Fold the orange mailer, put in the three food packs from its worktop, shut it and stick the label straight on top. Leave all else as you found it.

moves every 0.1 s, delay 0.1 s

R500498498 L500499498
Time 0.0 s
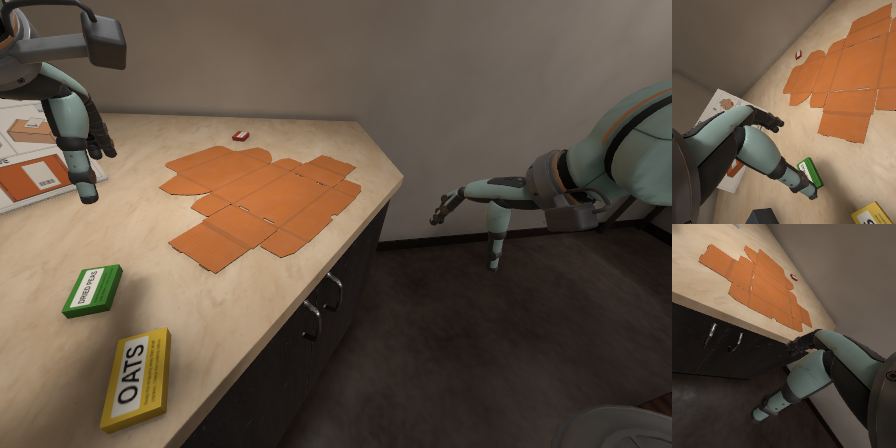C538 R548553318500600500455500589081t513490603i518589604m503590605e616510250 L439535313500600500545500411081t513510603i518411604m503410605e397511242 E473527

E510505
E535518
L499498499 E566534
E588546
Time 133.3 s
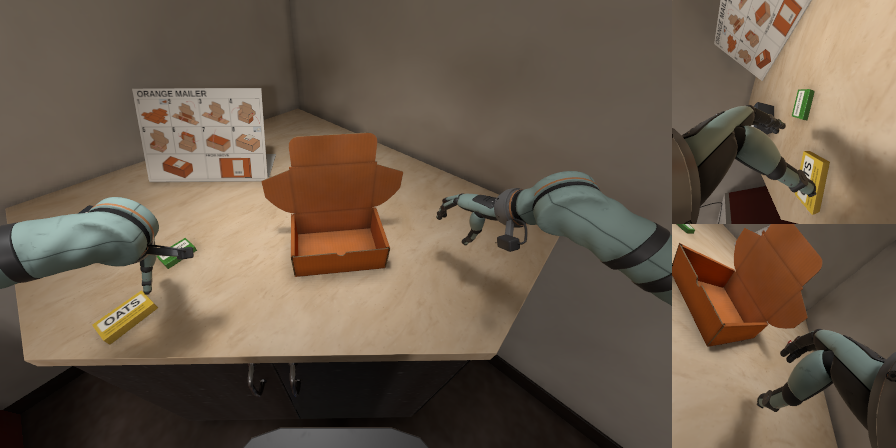C544 R560595349490598518451480585060t513503605i518576606m503576605e624571267 L404603326473595483548498412081t512508604i518416606m503413605e370547266 E500541

L474515486500482501500
L474514486500482502500
L475515486500482502500
L477514488500483502500
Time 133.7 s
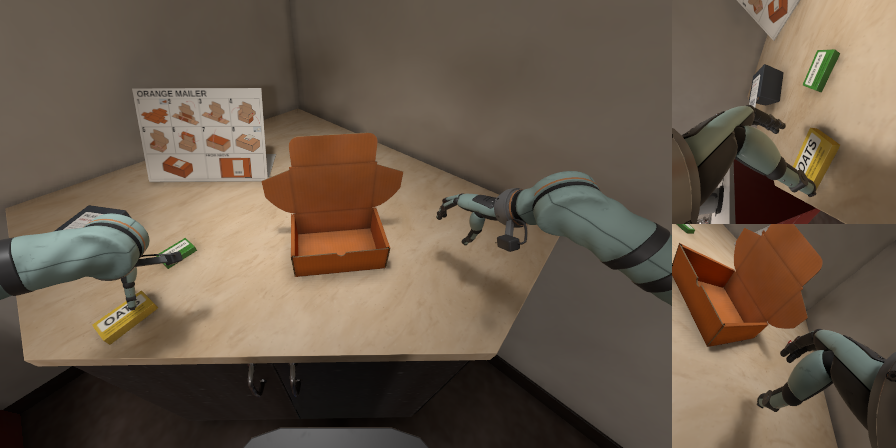C544 R560595349490598518451480585060t513503605i518576606m503576605e624571267 L393611320477594476571499429081t512508604i518416606m503413605e368547262 E500541

L485508492500490501500
hold
hold
L501498499500500501500
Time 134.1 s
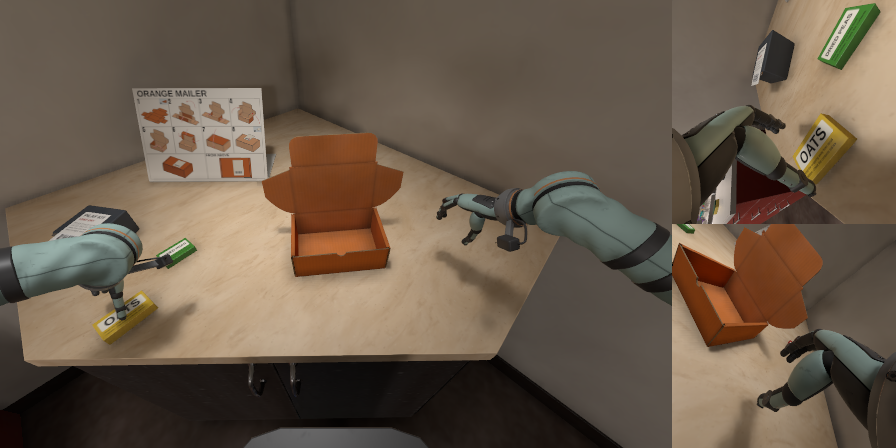C544 R560595349490598518451480585060t513503605i518576606m503576605e624571267 L386615316480594472581500441081t512508604i518416606m503413605e368548261 E500541

hold
hold
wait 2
R501498498 L500498498
R501498497
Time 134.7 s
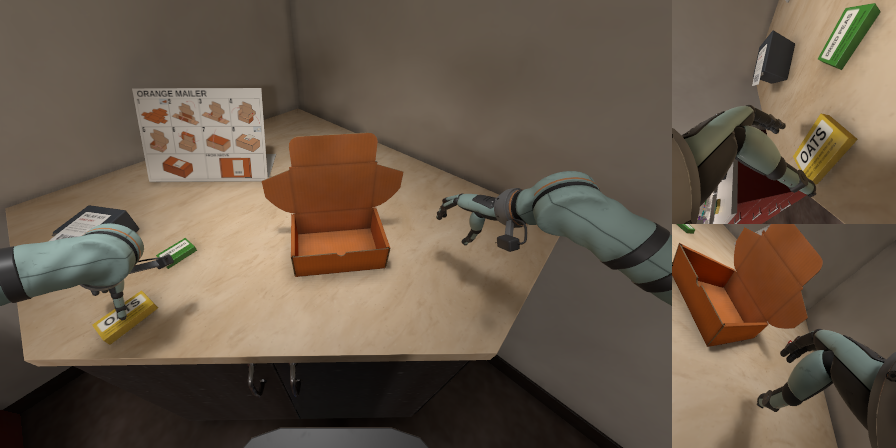C544 R560595349490598518451480585060t513503605i518576606m503576605e624571267 L387615316480594472581500441081t512508604i518416606m503413605e368548261 E500541

L500498498
hold
hold
L500510499t500496501i500499500m500502500
L500520500t500491501i500505500m500508500
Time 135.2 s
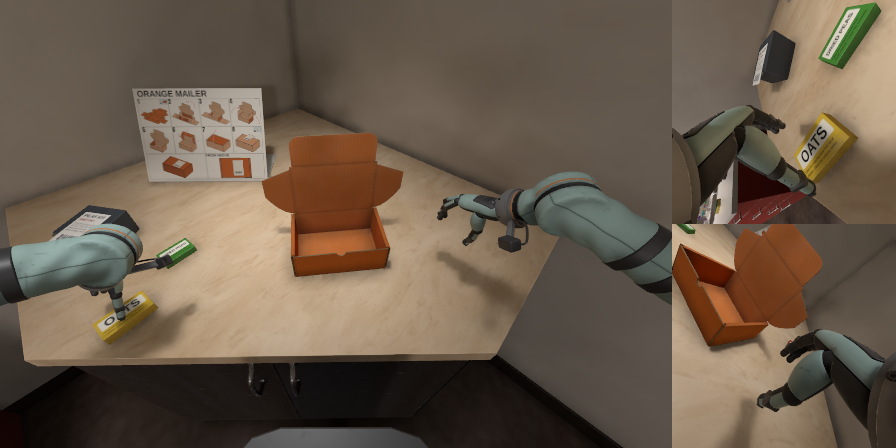C544 R561595348490598518451480585060t513503605i518576606m503576605e624571266 L386615316480594472581500441081t512508604i518416606m503413605e368548261 E500541

L500521500t500487500i500509499m500512500
L500519499t500489500i500509499m500512500
L500517499t500491499i500509499m500512500
L501515499t500499500i500501500m500503500
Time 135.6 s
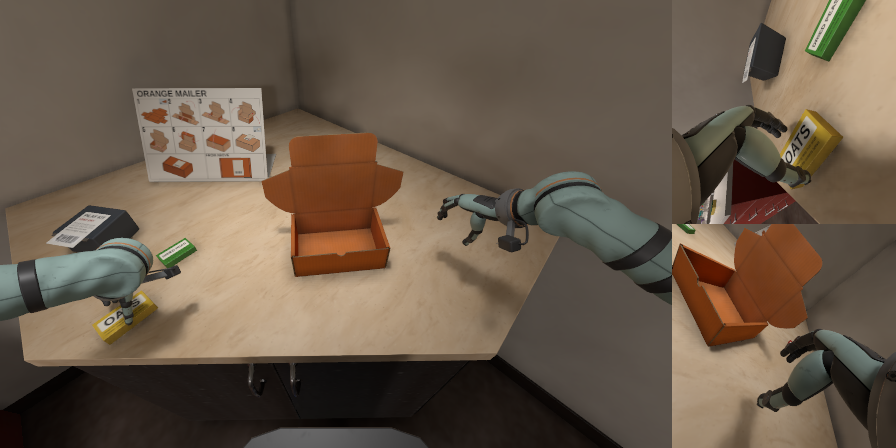C544 R561595348490598517451480585060t513503605i518576606m503576605e624570266 L386624316480594472581500441059t513496605i517425605m504424605e369553263 E500541

L501508499t500495500i500504500m500501500
L500502499t501491500i500506500m500503500
Lt501488499i500508500
Lm500504499
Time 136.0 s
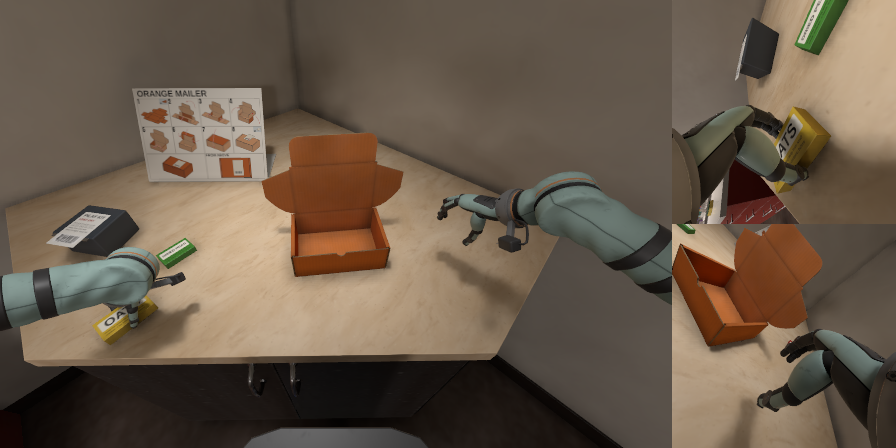C544 R561595348490598518451480585060t513503605i518576606m503576605e624571266 L386628316480594472581500441051t512492605i517429605m503428605e369556263 E500541

Lt501489499i500508500m500505499
hold
hold
L500480499t500489499
L502462499
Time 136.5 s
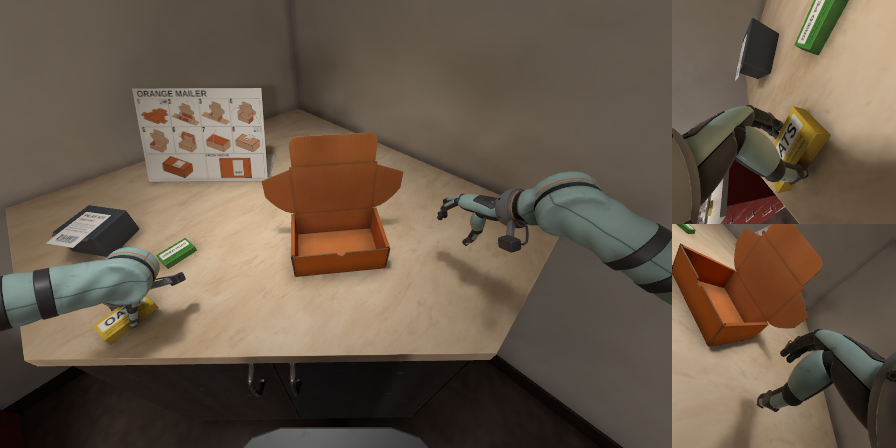C544 R561595348490598518451480585060t513503605i518576606m503576605e624571266 L386628316480594472581500441050t513491604i518429605m503429605e369556263 E500541

L510458503500502500500
L520461508500505500500
L530467513500507500500
L539473517500509500500
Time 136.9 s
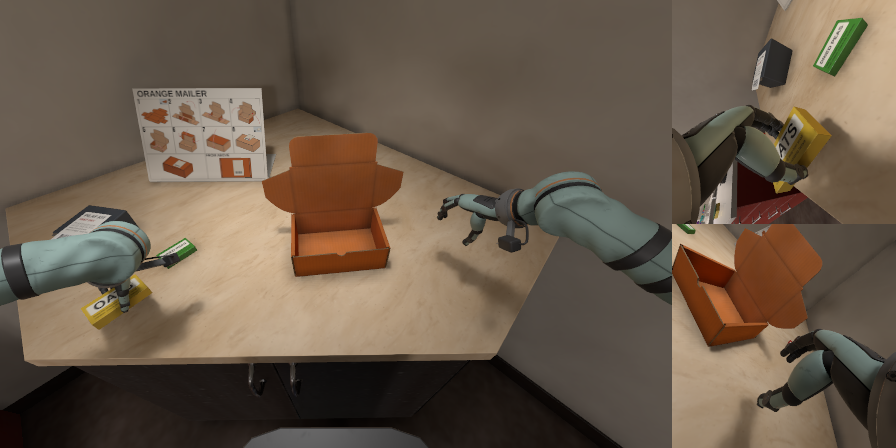C544 R561595348490598518451480585060t513503605i518576606m503576605e624571267 L391612318479594473579500438050t513491604i518429605m503429605e369548264 E500541

L543475518499510500500
L543475518499510500500
L543474518500510500500
L542475517500510500500e523487531
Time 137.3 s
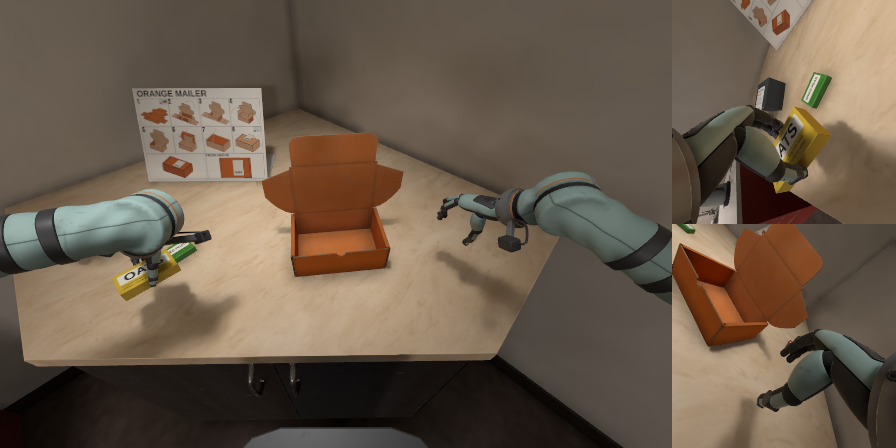C544 R561595348490598517451480585060t513503605i518576606m503576605e624570266 L409601326475594476569500428050t513491604i518429605m503429605e376547277 E500541

L543476517500510499500e526479530
L544478518500510499500e529479529
L545482519501510500500e531485528
L545487519501510500500e534493527
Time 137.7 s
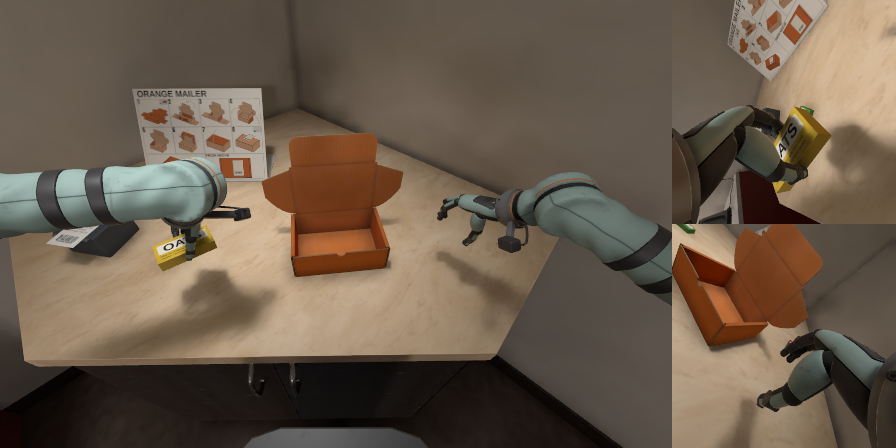C544 R561595348490598517451480585060t513503605i518576606m503576605e624571266 L428591335472594480557500418050t513491604i518429605m503429605e387539291 E500541

L546494519500510499500
L547499520500511499500
L546506519500511500500
L545511519501510499500e536525519
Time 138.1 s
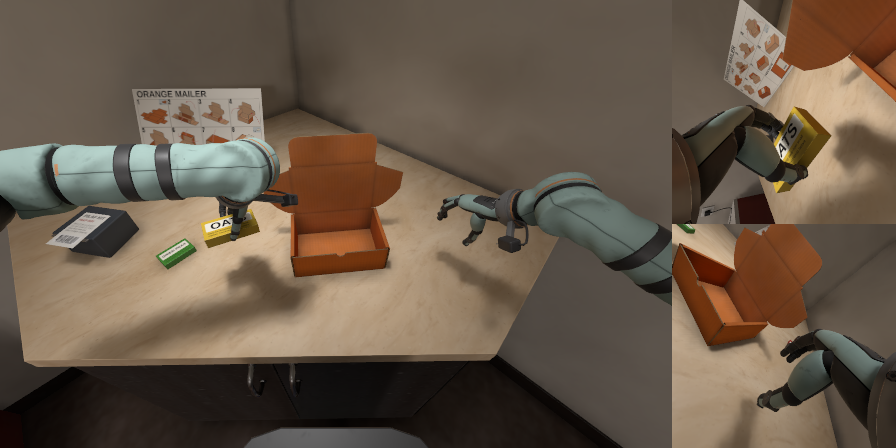C544 R561595348490598517451480585060t513503605i518576606m503576605e624571266 L448588344469594484543499410050t513491604i518429605m503429605e403538302 E500541

L545513519501510499500e537529516
L544515519501511499500
L544515518501511499500
L544515518501510499500
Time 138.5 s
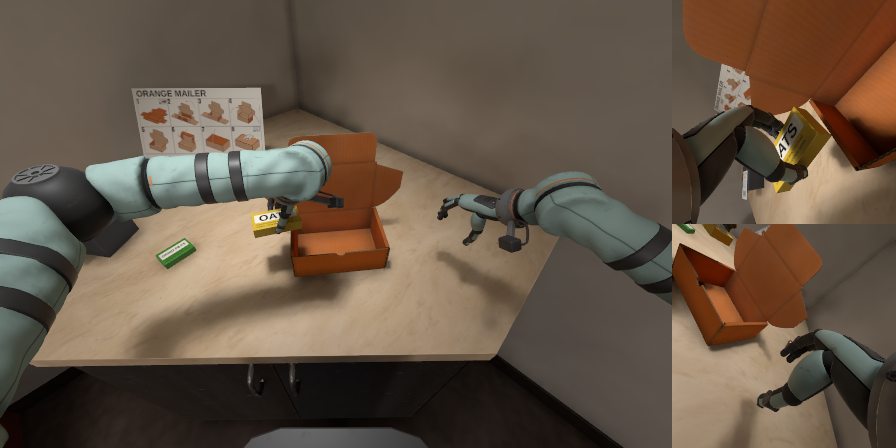C544 R560595348490598518451480585060t513503605i518576606m503576605e624570266 L469594354467594490529499404050t513491604i518429605m503429605e420548309 E500541

L544514519501510499500
L540514518501510499500e539524500
L523509510501506499500e523518498
L506503502
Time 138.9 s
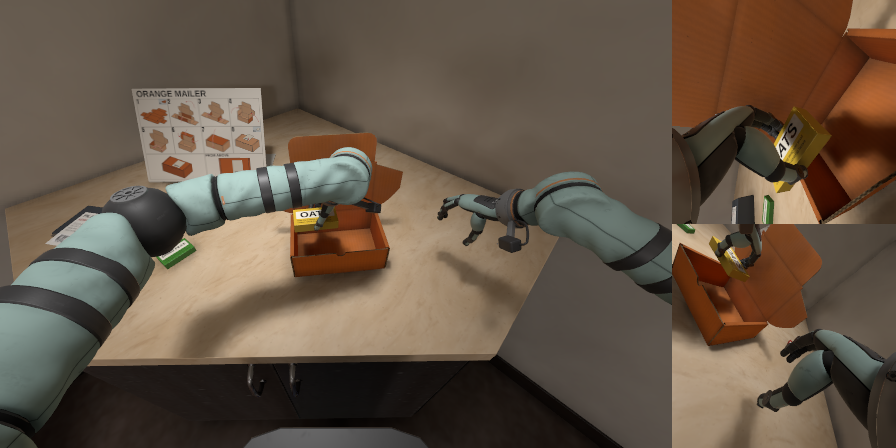C544 R560595348490598518451480585060t513503605i518576606m503576605e623570266 L490601363465594495513499401050t513491604i518429605m503429605e439559311 E500541

hold
hold
hold
hold
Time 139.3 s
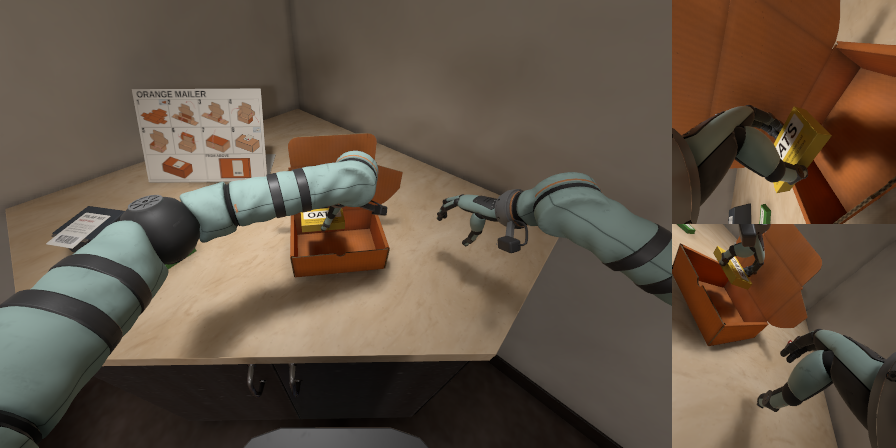C544 R560595348490598518451480585060t513503605i518576606m503576605e624571266 L490602364466594496512500401050t513491604i518429605m503429605e440559311 E500541

hold
hold
L498498498
L497498498
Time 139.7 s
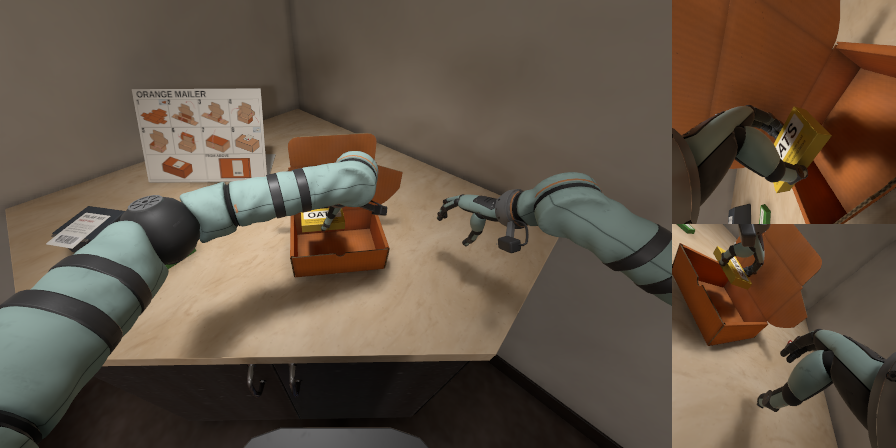C544 R560595348490598517451480585060t513503605i518576606m503576605e623571266 L490602364466594496512500401050t513491604i518429605m503429605e439559311 E500541

hold
L498498499
hold
hold
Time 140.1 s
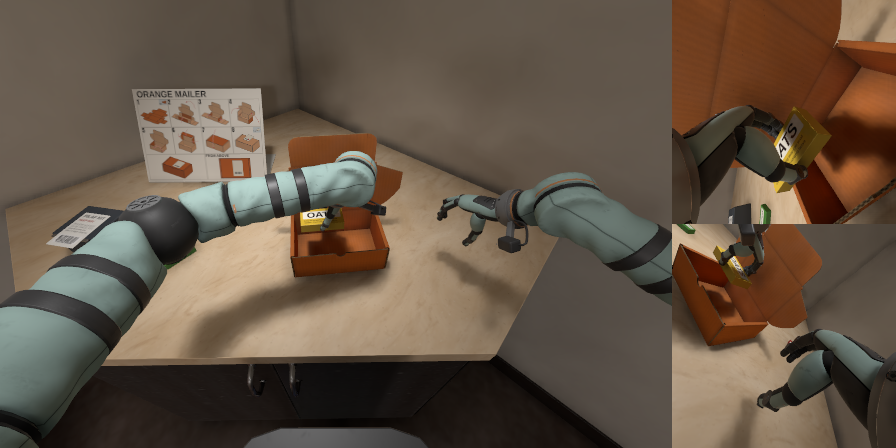C544 R560595348490598518451480585060t513503605i518576606m503576605e623571266 L490602364466594496512500401050t513491604i518429605m503429605e439559311 E500541

L499514499
L499530499
R499498499 L499535499
L499534499
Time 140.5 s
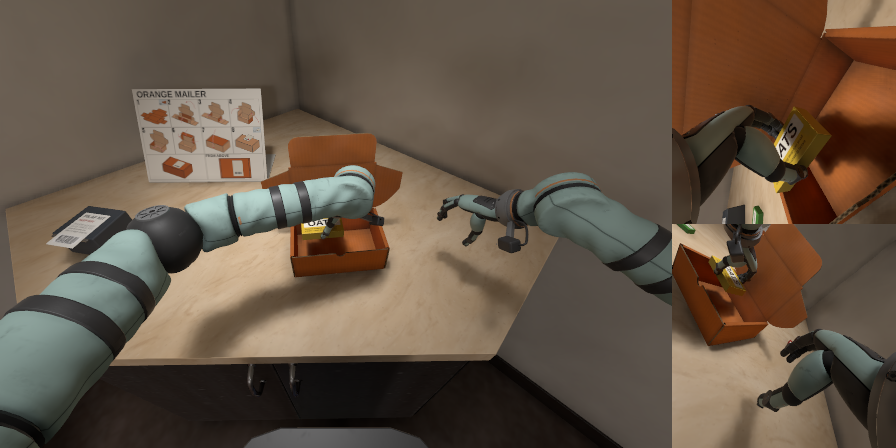C544 R560595348490598517451480585060t513503605i518576606m503576605e623571266 L490613364466594496512500401050t513491604i518429605m503429605e440565310 E500541

L499532499
L499529498
L499521498
L500511499
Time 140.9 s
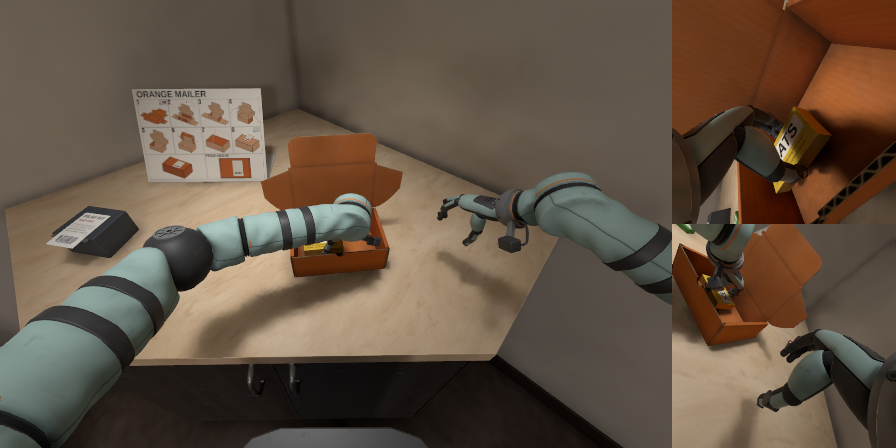C544 R560595348490598518451480585060t513503605i518576606m503576605e623570266 L490625364466594495512500401050t513491604i518429605m503429605e441571308 E500541

L499504499
hold
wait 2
Lt500494500i500504500m500502500
Lt501500500i500501500m500501500
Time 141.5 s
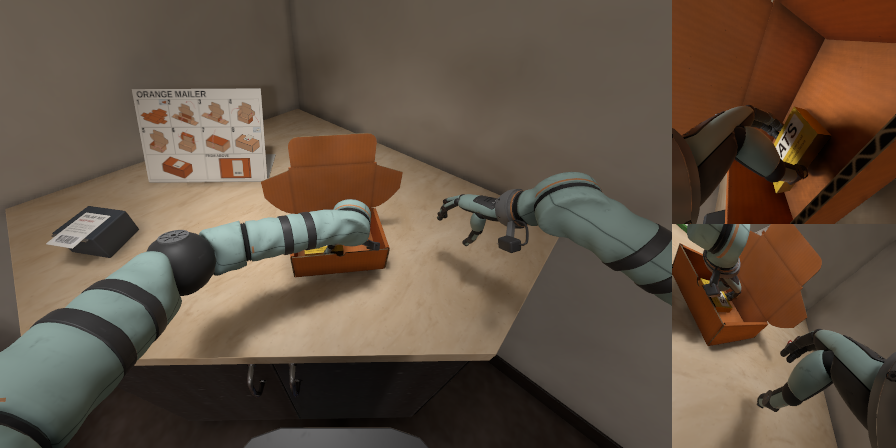C544 R560595348490598518451480585060t513503605i518576606m503576605e623570266 L490627364466594496512500401050t513491604i518429605m503429605e442572307 E500541

Lt500501500i500499500m500499500
Lt500501500i500498500m500498500
Lt500501500i500497500m500497500
Lt500502500i500497500m500497500
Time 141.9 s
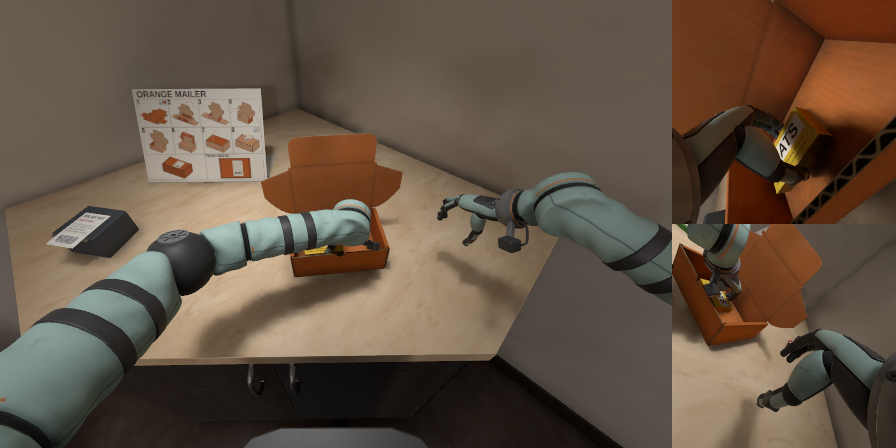C544 R560595348490598518451480585060t513503605i518576606m503576605e623570266 L490627364466594496512500401054t513494605i518427605m503427605e442572307 E500541

Lt500508500i500492500m500492500
Lt500512500i500489500m500489500
Li500492500m500492500
Lm500496500
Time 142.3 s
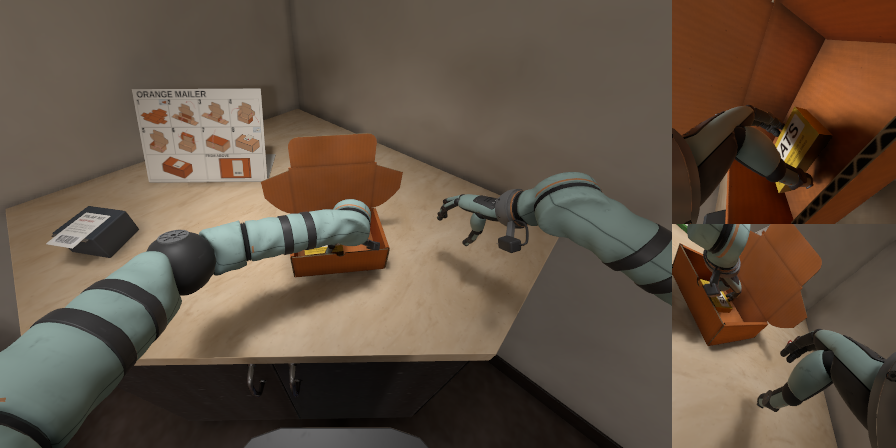C544 R560595348490598518451480585060t513503605i518576606m503576605e623571266 L490627364466594496512500401074t513503605i518417606m503418605e442572307 E500541

hold
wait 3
L499488499
L499469499
L499455498e495478507
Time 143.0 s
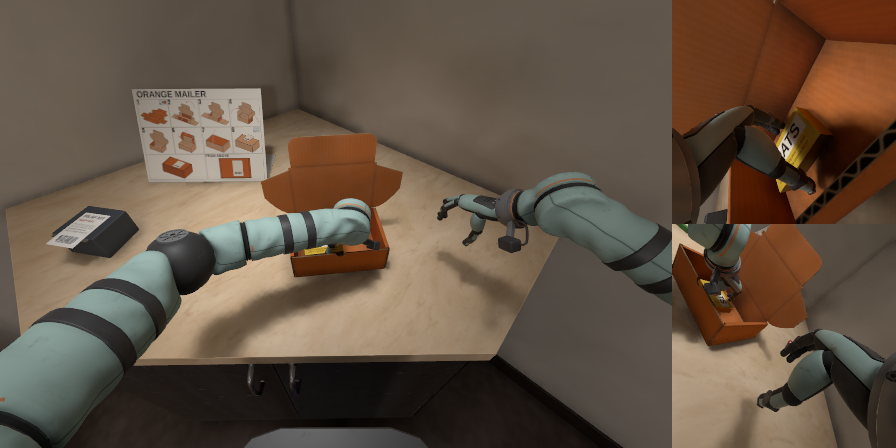C544 R560595348490598517451480585060t513503605i518576606m503576605e623570266 L490625364466594496512500401078t513506605i518415606m503416605e442572308 E500541

L499451498e496474507
L490457496500498499500
L475469490501495498500
L461480485502492497500
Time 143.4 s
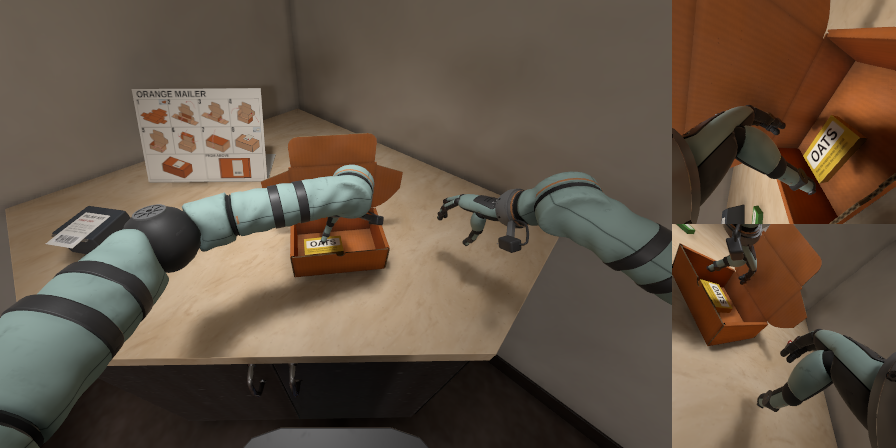C544 R560595348490598518451480585060t513503605i518576606m503576605e623570266 L488606363467594496513500401078t513506605i518415606m503416605e437562310 E500541

L453489483502489496500
L449494482502488496500
L449495481502489496500
L448497483502488496500
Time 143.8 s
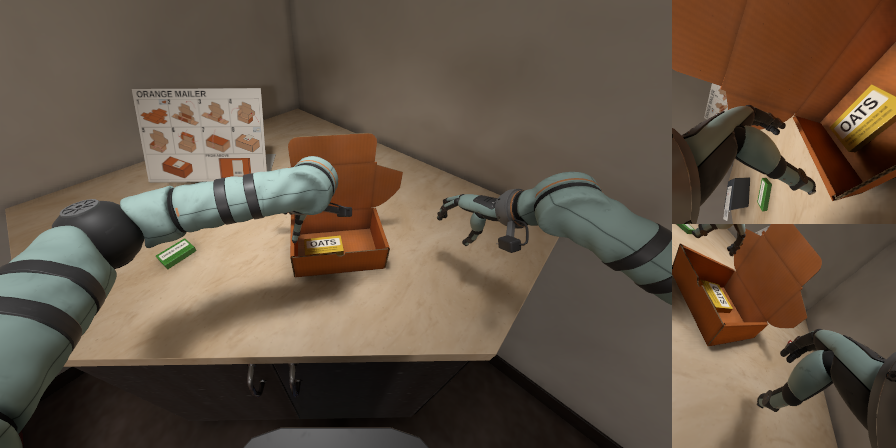C544 R560595348490598518451480585060t513503605i518576606m503576605e624570266 L470601356473596495527503404078t513506605i518415606m503416605e418559308 E500541

L448499487502488495500
L447503491501488495500
L446506495501488496500
L447508500502488496500
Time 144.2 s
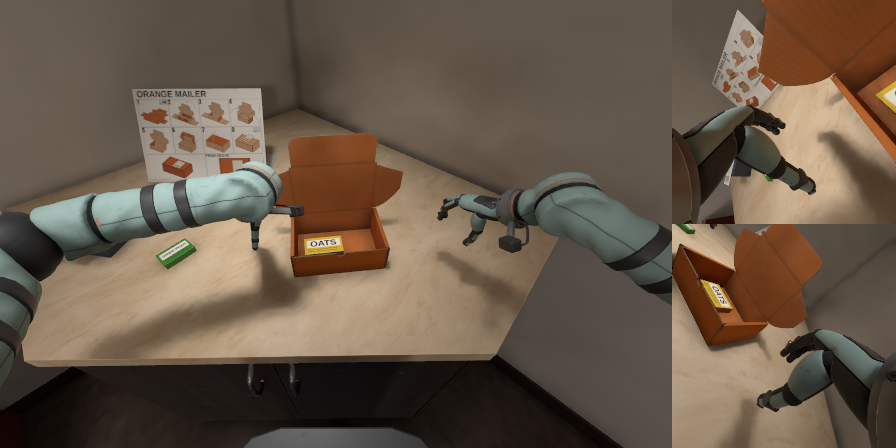C544 R561595348490598518451480585060t513503605i518576606m503576605e624570266 L448601351481598495544503410078t513506605i518415606m503416605e398557299 E500541

L448511504503488495500
L449512507503488495500
L449513509502489496500
L450513510502489496500
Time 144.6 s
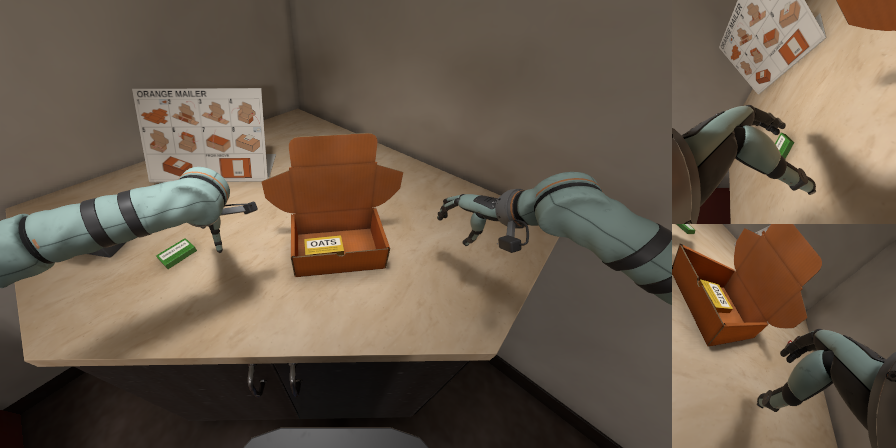C544 R561595348490598518451480585060t513503605i518576606m503576605e624571266 L425606353490599496560503420078t513506605i518415606m503416605e385558288 E500541

L451513509503489496500
L450514509503489496500
L451514509503489496500
L462510507503491497500
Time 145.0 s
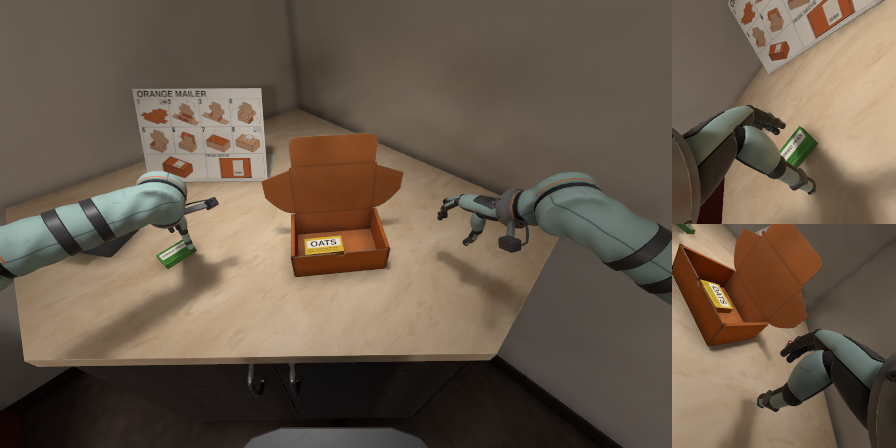C544 R561595348490598518451480585060t513503605i518576606m503576605e624570266 L403612357497600498572500431078t513506605i518415606m503416605e379560280 E500541

L483503503
hold
hold
hold
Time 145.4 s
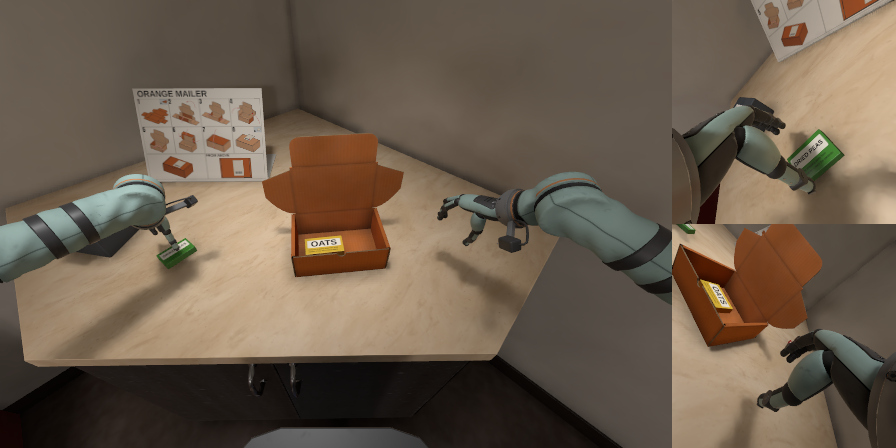C544 R561595348490598518451480585060t513503605i518576606m503576605e624571266 L393615360500600500578500437078t513506605i518415606m503416605e378561278 E500541

hold
hold
L501499499
hold
L501498499
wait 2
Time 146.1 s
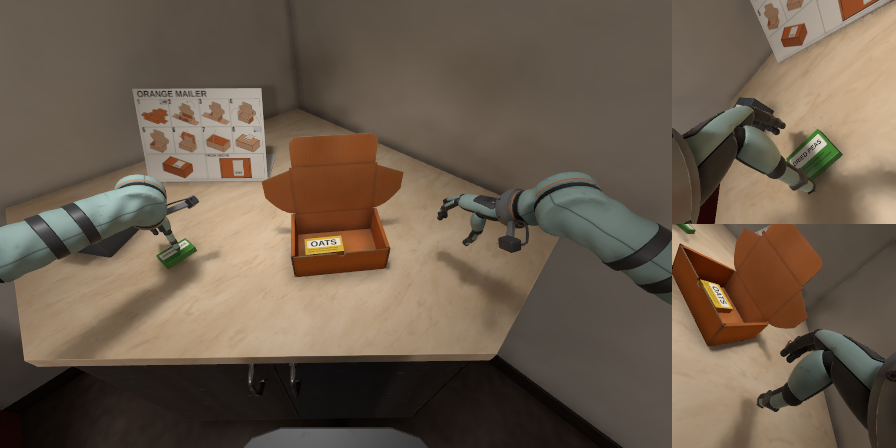C544 R561595348490598518451480585060t513503605i518576606m503576605e624571266 L394615360500600500578500437078t513506605i518415606m503416605e378561278 E500541

L500509499t500495500i500505500m500505500
L500520499t500489500i500510500m500511500
L500522499t500489500i500510500m500512500
L500519499500499500500t500490500i500509500m500512500
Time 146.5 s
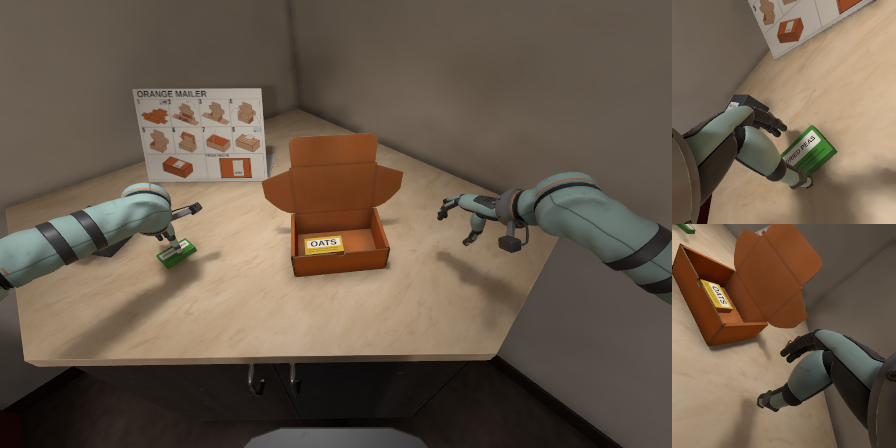C544 R561595348490598518451480585060t513503605i518576606m503576605e624570266 L394623360500600500578500437059t513497605i518425606m503425605e379564278 E500541

L501517499t500489500i500510500m500511500
L500514499t500491500i500509500m500505500
L500508498t500501500i500497500m500500499
Lt500497499i500498499m500501499
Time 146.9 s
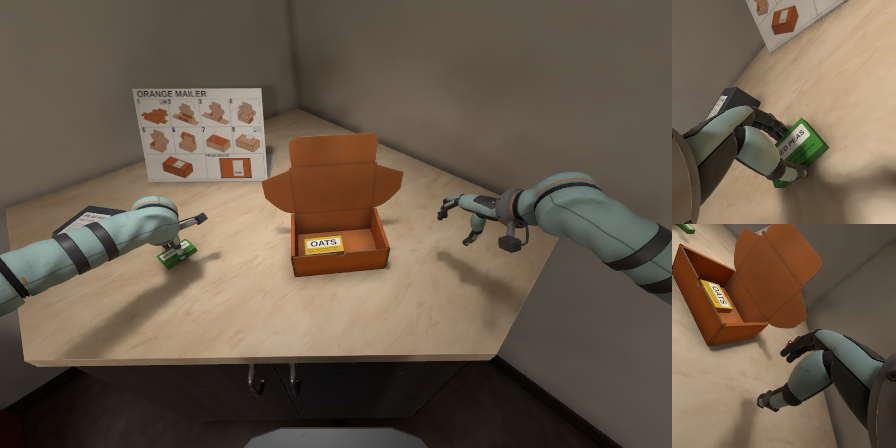C544 R561595348490598518451480585060t513503605i518576606m503576605e624570266 L394628360500600500578500438047t513491605i518432606m503432606e380567279 E500541

Lt500493499i500501499m500503499
L500499499t500492500i500504500
Lt500489499i500507500m500507500
hold
Lm500507499
Lt500489499
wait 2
L500480499
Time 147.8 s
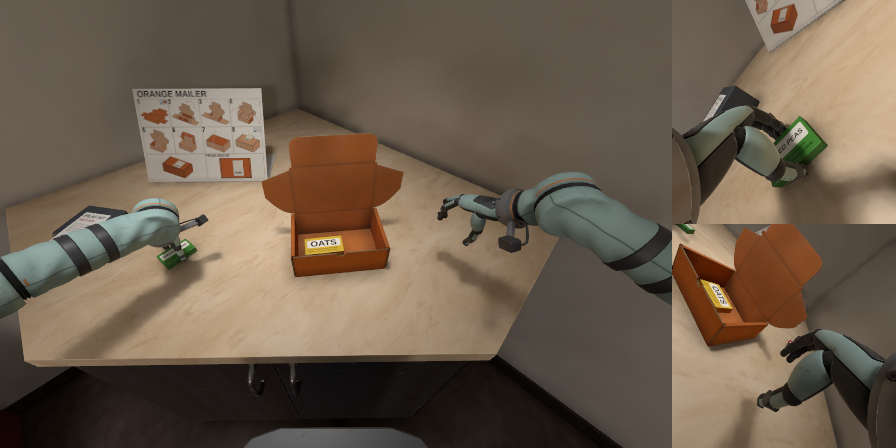C544 R561595348490598518451480585060t513503605i518576606m503576605e624571266 L394629360500600500578500437045t513490605i518432606m503432605e380568279 E500541

L502461498
L508456491500503500500
L516459484500505500500
L524464476500507500500
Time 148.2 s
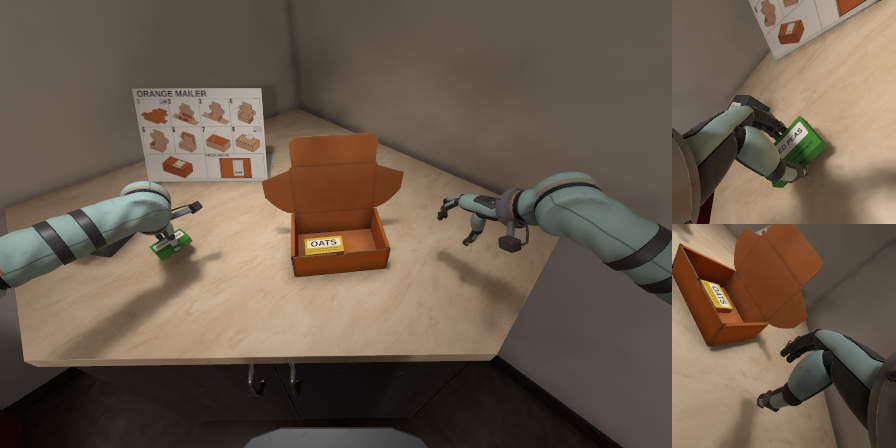C544 R561595348490598517451480585060t513503605i518576606m503576605e624570266 L395616358500600500577500436045t513490605i518432606m503432605e378561277 E500541

L531468471500509500500
L536471470499510500500
L539474472499511499500
L545477479499512499500
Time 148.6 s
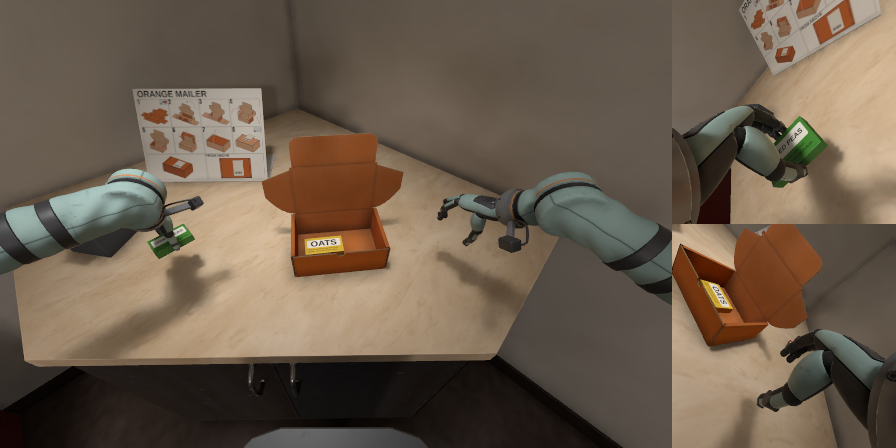C544 R561595348490598518451480585060t513503605i518576606m503576605e624571266 L410601346499600501566501425045t513490605i518432606m503432605e374552274 E500541

L549481487499511500500
L552487496499511500500
L553492503500511500500
L553496508500511499500
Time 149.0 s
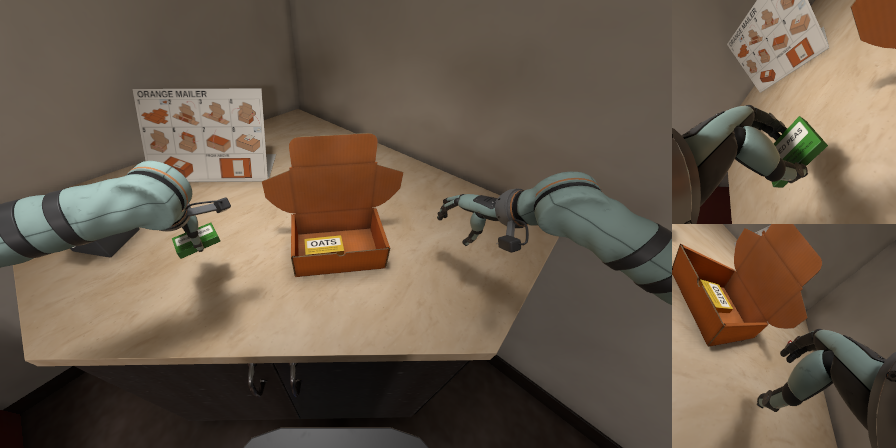C544 R561595348490598518451480585060t513503605i518576606m503576605e624571267 L429595342499600500554500416045t513490605i518432606m503432605e379552281 E500541

L552498512500511499500
L552498512500510500500
L552498512500510500500
L552499513500511499500
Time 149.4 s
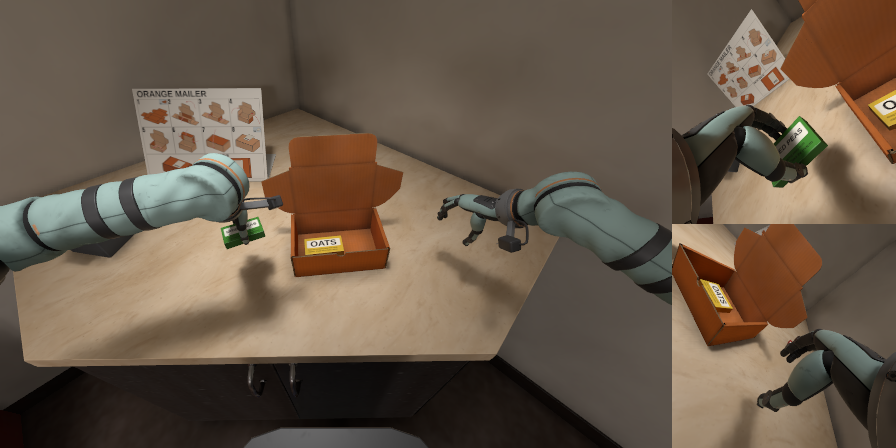C544 R561595348490598517451480585060t513503605i518576606m503576605e624570266 L452594346499600500540500408045t513490605i518432606m503432605e393555295 E500541

L551501514501511499500
L549504516501511499500
L547507519500510499500
L542513524501510499500
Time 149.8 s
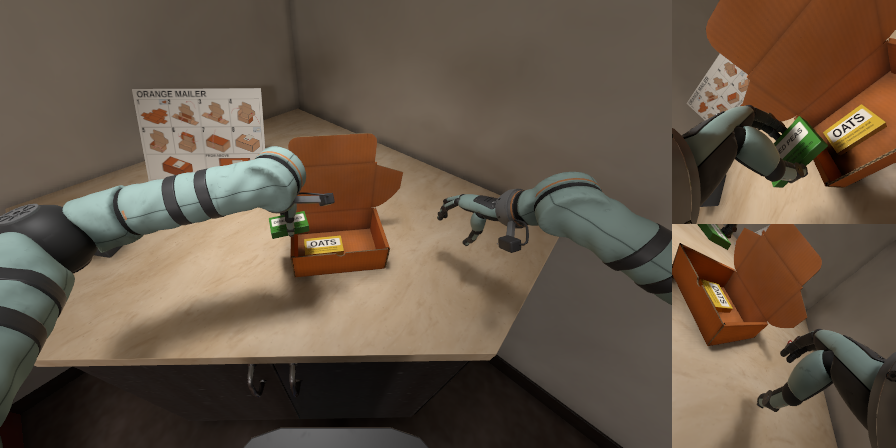C544 R561595348490598518451480585060t513503605i518576606m503576605e624570266 L475595353499600499525500403045t513490605i518432606m503432605e411558305 E500541

L535518526501509499500
L520512517501506499500
L505503505
hold
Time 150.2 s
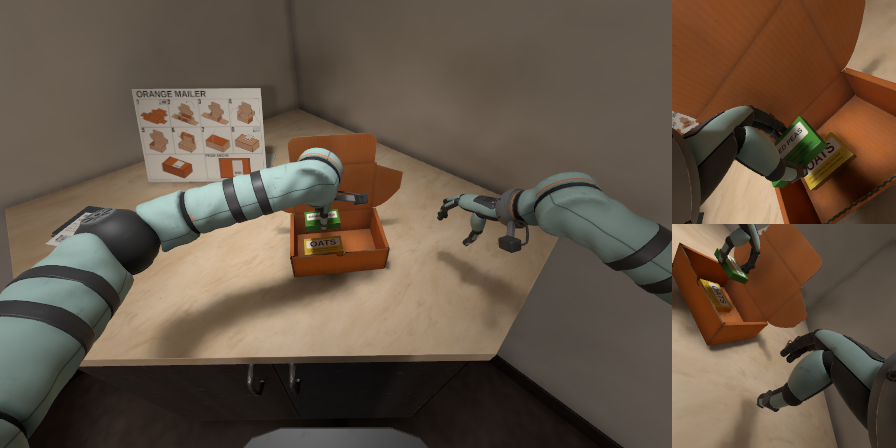C544 R560595348490598517451480585060t513503605i518576606m503576605e623570266 L490601363499600499512499401045t513490605i518432606m503432605e425563309 E500541

hold
hold
hold
hold
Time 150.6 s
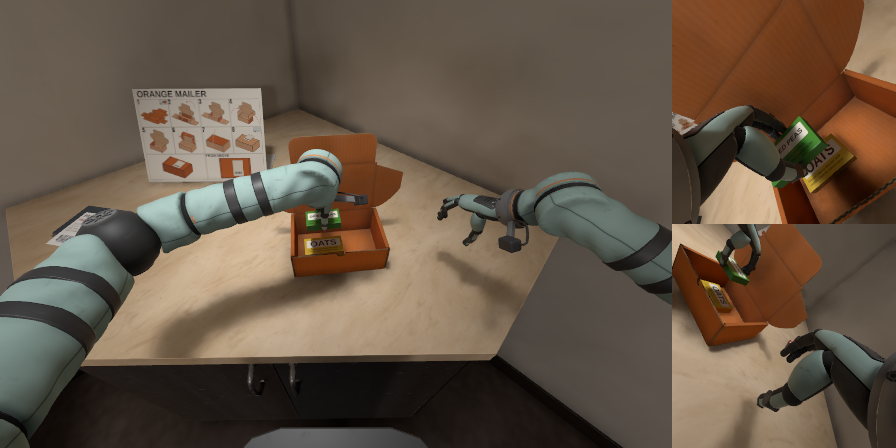C544 R561595348490598518451480585060t513503605i518576606m503576605e624570266 L490602363500600500512500401045t513490605i518432606m503432605e425564309 E500541

hold
L497498499
hold
hold
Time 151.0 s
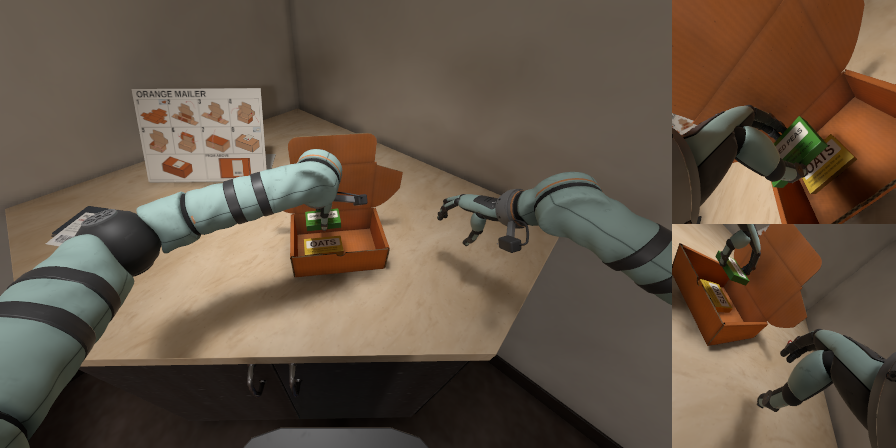C544 R560595348490598517451480585060t513503605i518576606m503576605e623570266 L490602363500600500512500401045t513490605i518432606m503432605e424564308 E500541

hold
hold
L499517500
L499535500
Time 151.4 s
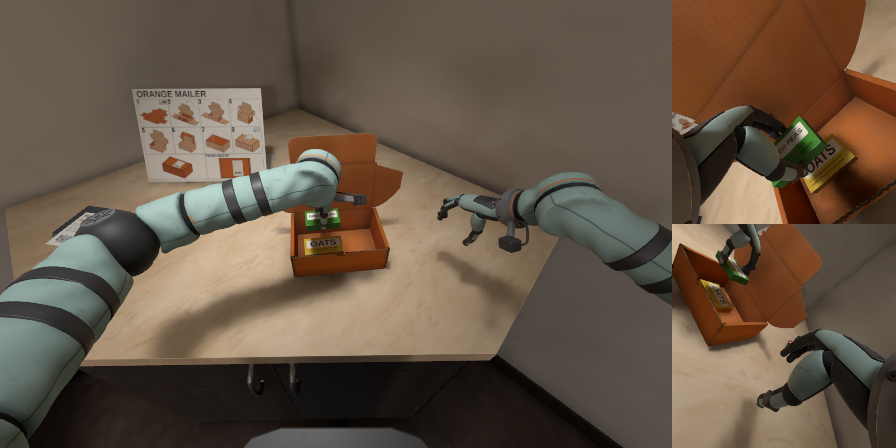C544 R561595348490598518451480585060t513503605i518576606m503576605e624570266 L490603364500600500512500401045t513490605i518432606m503432605e424564309 E500541

L499539499500501500500
L499536499
L499526499
L499515498
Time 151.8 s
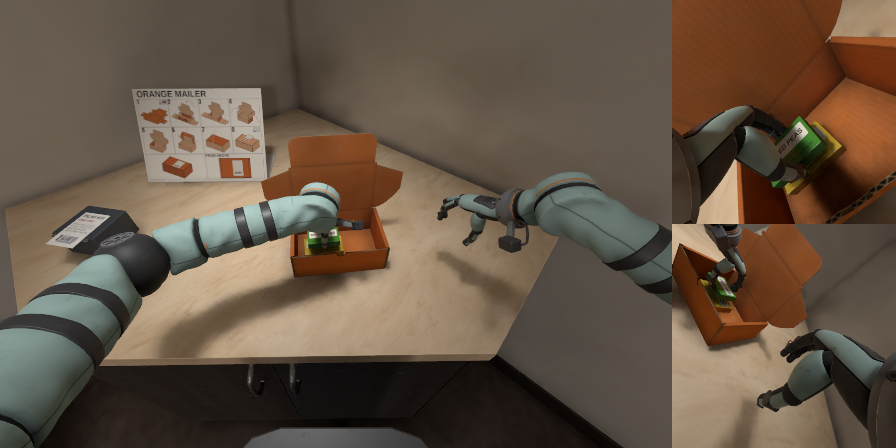C544 R561595348490598517451480585060t513503605i518576606m503576605e624570266 L490620364500600499511500401045t513490605i518432606m503432605e426572306 E500541

L499506498
hold
hold
Lt500492499i499504499m501505499
Lt500497500i500501500m500502500
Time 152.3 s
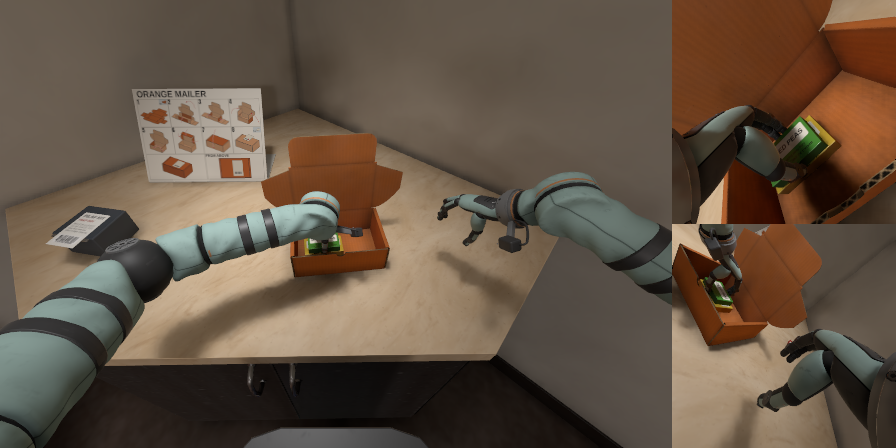C544 R561595348490598518451480585060t513503605i518576606m503576605e624570266 L490623364500600500511500401045t513490605i518432606m503432605e426575305 E500541

Lt500501500i500499500m500499500
Lt500501500i500498500m500498500
Lt500501500i500498500m500498500
L499499499t500502500i500497500m500498500
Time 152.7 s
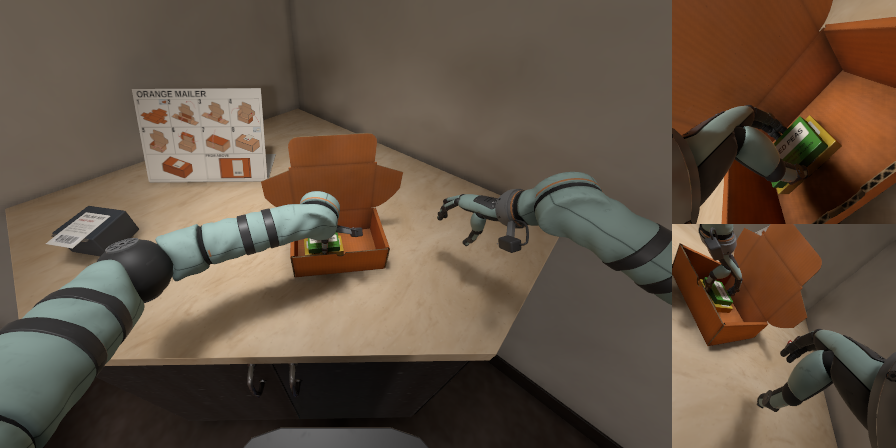C544 R560595348490598518451480585060t513503605i518576606m503576605e624570266 L490623364500600500511500401049t513492605i518430605m503430605e426575305 E500541

Lt500505500i500495500m500494500
Lt500507500i500493500m500492500
Lm500494500
Lt500503500
hold
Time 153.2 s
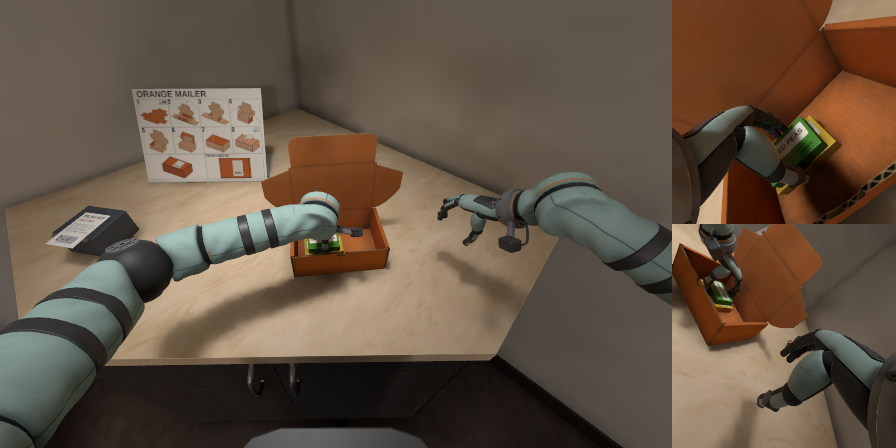C544 R561595348490598518451480585060t513503605i518576606m503576605e624570266 L490623364500600500511500401063t513499605i518423606m503423605e426575305 E500541

hold
L499495499
L499479499
L499461499
L499454498
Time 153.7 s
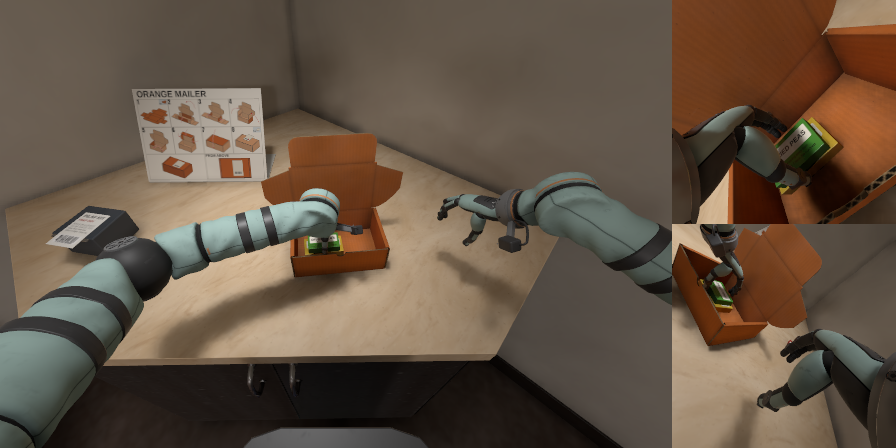C544 R561595348490598517451480585060t513503605i518576606m503576605e624570266 L490619364500600500511500401064t513499605i518423605m503423605e425573306 E500541

L499456498
L499473499
hold
L499498499
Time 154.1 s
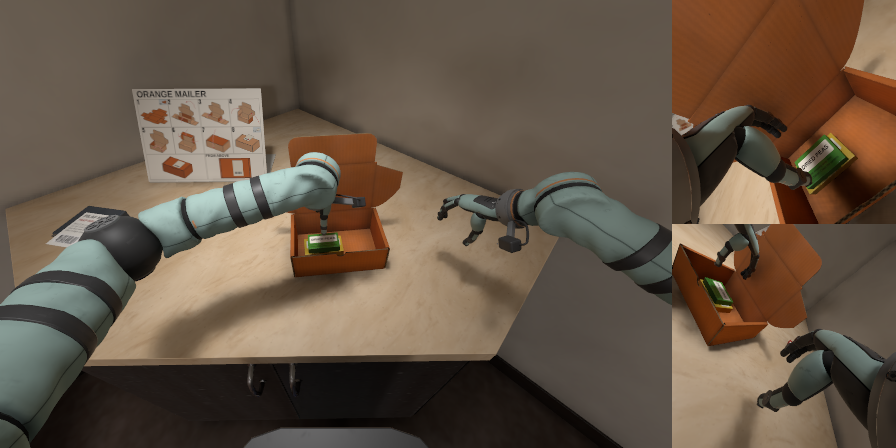C544 R561595348490598518451480585060t513503605i518576606m503576605e624570266 L490603364500600500511500401064t513499605i518423605m503422605e425565308 E500541

hold
hold
B499499504
B497496512
B496493520
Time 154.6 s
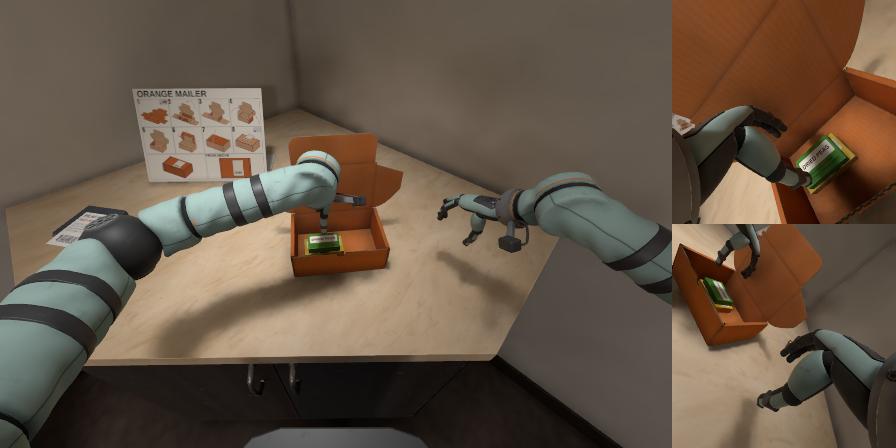C544 R561595348490598517451480585060t513503605i518576606m503576605e624570266 L490603364500600500511500401064t513499605i518423605m503422605e425565308 E500541

L500498498 B494491528
B492489535
B491486543
B490483550
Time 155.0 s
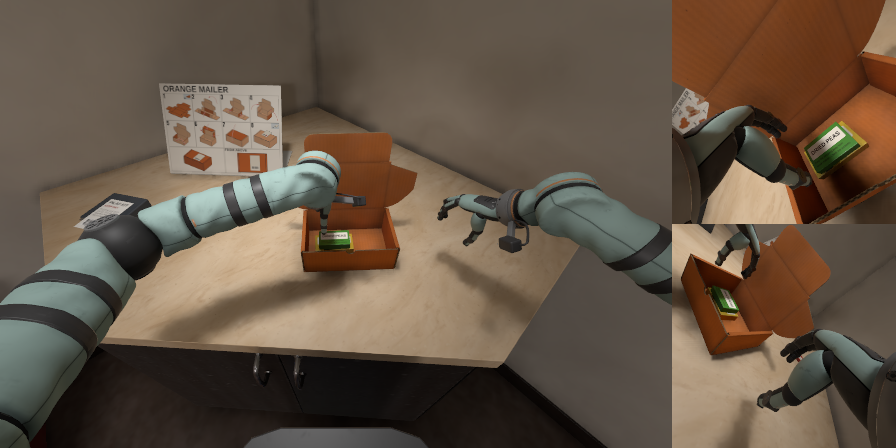C544 R561595348490598517451480585060t513503605i518576606m503576605e624570266 L490603364500600500511500401064t513499605i518423605m503422605e425565308 E500541

B489481556
B488479562
B486478567
B485477571
